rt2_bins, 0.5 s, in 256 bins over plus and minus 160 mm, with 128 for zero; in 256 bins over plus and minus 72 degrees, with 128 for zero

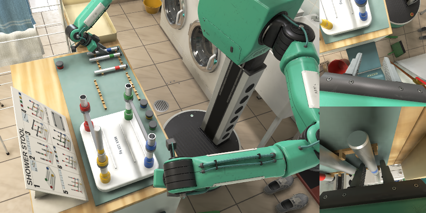R 423 -525 867, -69 14 -71, -19 -98 -1, 34. L 642 362 1098, -19 -26 -95, -81 58 0, 50. Base. Camera 921 592 1906, -41 -48 -78, -82 56 8

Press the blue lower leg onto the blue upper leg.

0 129 130 128 128 128 128 176 128 128 128 128 128 128 138 128 128 128
